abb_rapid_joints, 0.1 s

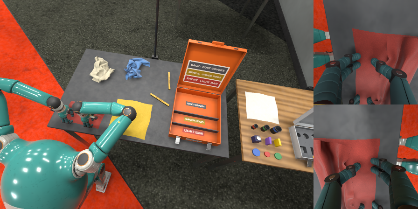R joints 121 58 -74 130 98 -88 -82, 371 -78 19, 0 -1 -100, -100 -1 0, 22, tips 0 -20 146, 12 19 146, -12 19 146. L joints 148 59 -105 131 -74 65 95, 370 74 20, 0 -1 -100, 100 2 0, 23, tips 0 21 146, 12 -19 147, -12 -20 146. Torso joints 315. Base. Camera 38 -569 1124, 46 5 -89, 19 -98 5
T_ROB_R: MoveAbsJ [120.8,58.3,-74.2,130.2,98.3,-88.0,-81.5], vmax, fine, tool0;
T_ROB_R: g_MoveTo 22.4;
T_ROB_R: Set_thumb [0.0,-20.5,145.6];
T_ROB_R: Set_index [11.5,19.1,146.4];
T_ROB_R: Set_middle [-11.5,18.9,146.5];
T_ROB_L: MoveAbsJ [147.7,58.6,-105.0,130.6,-73.7,64.6,95.2], vmax, fine, tool0;
T_ROB_L: g_MoveTo 23.0;
T_ROB_L: Set_thumb [0.0,20.6,145.7];
T_ROB_L: Set_index [11.5,-19.4,146.6];
T_ROB_L: Set_middle [-11.5,-19.5,146.4];
Set_torso [315.0];
Set_base [0.0,0.0,0.0];

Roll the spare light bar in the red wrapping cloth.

T_ROB_R: MoveAbsJ [120.6,58.2,-74.3,130.2,98.0,-87.9,-81.5], vmax, fine, tool0;
T_ROB_R: g_MoveTo 22.7;
T_ROB_R: Set_thumb [0.0,-21.2,145.1];
T_ROB_R: Set_index [11.5,19.5,146.3];
T_ROB_R: Set_middle [-11.5,19.2,146.3];
T_ROB_L: MoveAbsJ [147.5,58.5,-105.2,130.6,-74.0,64.5,95.4], vmax, fine, tool0;
T_ROB_L: g_MoveTo 23.6;
T_ROB_L: Set_thumb [0.0,20.9,145.8];
T_ROB_L: Set_index [11.5,-20.0,146.7];
T_ROB_L: Set_middle [-11.5,-19.7,146.5];
Set_base [0.1,0.2,0.0];
